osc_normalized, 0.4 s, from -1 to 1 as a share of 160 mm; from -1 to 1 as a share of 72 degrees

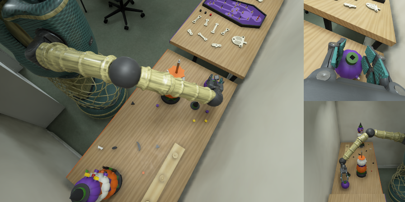R 1010 -107 110, 23 82 -53, 96 -28 0, 52. Base. Camera 695 -649 947, -7 38 -92, 99 15 -1

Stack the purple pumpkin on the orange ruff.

[-0.001, 0.003, 0.000, 0.000, 0.000, 0.000, 0.65, 0.000, 0.000, 0.000]
